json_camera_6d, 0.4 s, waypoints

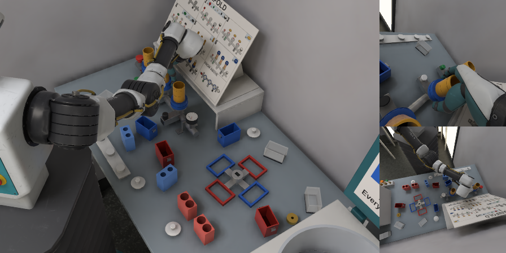R -95 -170 1600, 0 67 74, -85 -39 35, 64, tips 15 7 125, 21 86 126, 4 86 126, -12 86 122, -28 88 109. Base. Camera 1186, 0 -67 -74
{"arm": {"position": [-0.095, -0.170, 1.600], "rotation": [-0.521, 0.631, -0.574, -0.854, -0.387, 0.349], "gripper": 0.064, "thumb": [0.015, 0.007, 0.125], "index": [0.021, 0.086, 0.126], "middle": [0.004, 0.086, 0.126], "ring": [-0.012, 0.086, 0.122], "little": [-0.028, 0.088, 0.109]}, "base": [0.000, 0.000, 0.000]}

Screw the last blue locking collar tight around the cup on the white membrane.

{"arm": {"position": [-0.095, -0.169, 1.600], "rotation": [-0.521, 0.631, -0.575, -0.854, -0.386, 0.350], "gripper": 0.059, "thumb": [0.015, 0.011, 0.125], "index": [0.021, 0.082, 0.126], "middle": [0.004, 0.081, 0.126], "ring": [-0.012, 0.081, 0.122], "little": [-0.027, 0.084, 0.109]}, "base": [0.000, 0.000, 0.000]}
